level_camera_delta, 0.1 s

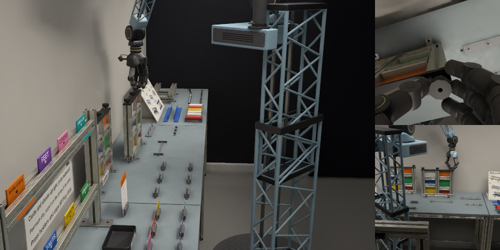R -271 515 2495, 0 100 0, 38 0 93, 25, tips 0 -22 176, 30 18 177, 0 26 178, -30 18 177. Base. Camera 1621, 0 28 96, 100 -1 0

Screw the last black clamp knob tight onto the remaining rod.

R497501498499552500485t500505498i500500500m500488497r500500500 B500500500
